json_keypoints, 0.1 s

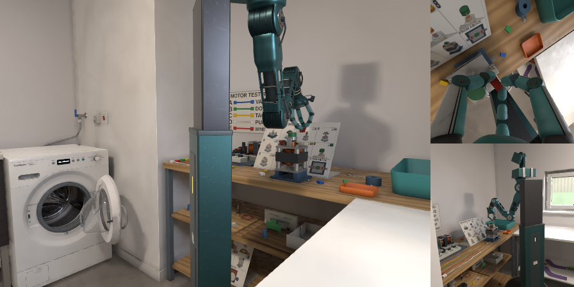R 368 221 251, 21 -27 -94, -39 -90 17, 19, tips 0 -23 152, 6 3 145, -20 11 152. Base. Camera -283 -900 296, 20 97 -10, 98 -20 0
{"arm": {"points": [343.0, 253.6, 364.3, 375.7, 238.9, 248.1, 360.6, 204.0, 254.7], "thumb": [0.0, -23.4, 151.9], "index": [5.8, 3.3, 145.4], "middle": [-19.7, 11.4, 151.7]}, "base": [0.0, 0.0, 0.000]}

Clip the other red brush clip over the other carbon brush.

{"arm": {"points": [342.3, 253.0, 344.0, 372.8, 231.3, 229.4, 363.3, 209.7, 233.4], "thumb": [0.0, -11.4, 146.9], "index": [5.5, 3.3, 145.2], "middle": [-5.7, 1.4, 144.7]}, "base": [0.0, 0.0, 0.001]}
